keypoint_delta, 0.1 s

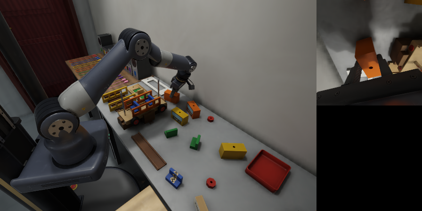R 86 537 799, -28 94 20, -57 0 -82, 39. Base. Camera 594, -1 62 79, 100 2 0

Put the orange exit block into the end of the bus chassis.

R494464495499500493507500512 B500500500
